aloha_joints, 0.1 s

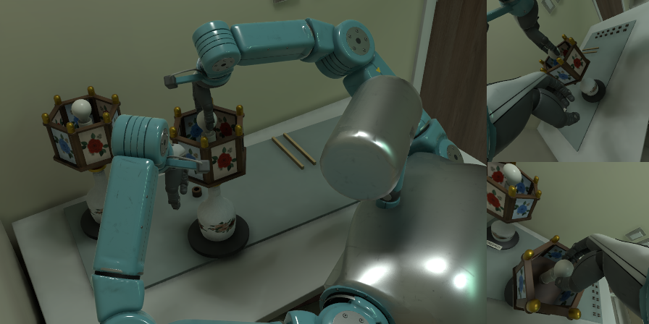R joints 157 2 -102 66 102 -110 100, 561 -53 349, -1 2 -100, 70 -72 -3, 35, tips 14 22 124, 24 72 126, 7 72 125. L joints 122 42 -54 101 106 -94 8, 499 140 312, 0 0 -100, -50 87 0, 24, tips 15 -27 124, 24 -66 125, 6 -66 125. Torso joints 115. Base. Camera 2 682 927, 43 -67 -60, -86 -51 -5
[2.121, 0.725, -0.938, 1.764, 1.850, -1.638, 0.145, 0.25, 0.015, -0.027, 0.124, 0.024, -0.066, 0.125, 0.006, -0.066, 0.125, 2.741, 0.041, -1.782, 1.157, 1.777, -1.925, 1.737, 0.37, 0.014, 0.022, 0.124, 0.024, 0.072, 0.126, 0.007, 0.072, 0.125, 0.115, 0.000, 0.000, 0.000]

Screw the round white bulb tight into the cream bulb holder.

[2.120, 0.726, -0.938, 1.765, 1.850, -1.637, 0.145, 0.25, 0.015, -0.027, 0.124, 0.024, -0.066, 0.125, 0.006, -0.067, 0.125, 2.780, -0.129, -1.990, 0.915, 1.951, -2.021, 1.890, 0.21, 0.017, 0.033, 0.122, 0.023, 0.063, 0.124, 0.006, 0.067, 0.124, 0.115, 0.000, 0.000, 0.000]
